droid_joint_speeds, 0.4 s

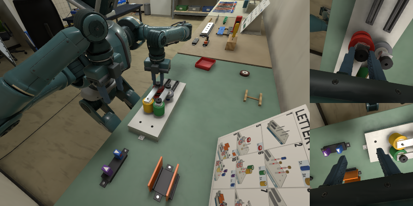R joints 117 68 -77 127 -57 112 -114, 289 -265 242, 0 1 -100, -1 100 1, 62. L joints 93 12 -78 109 -83 101 -163, 336 -20 132, 1 -1 -100, 99 16 0, 26. Torso joints 285. Base. Camera 587 -521 542, -34 63 -70, 90 44 -5

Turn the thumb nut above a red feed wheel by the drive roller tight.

[0.00, 0.01, 0.00, 0.01, 0.00, 0.00, 0.00, 0.44, 0.05, 0.00, -0.06, 0.00, 0.04, -0.06, 1.02, 0.62, 0.002, 0.000, 0.000, 0.000]
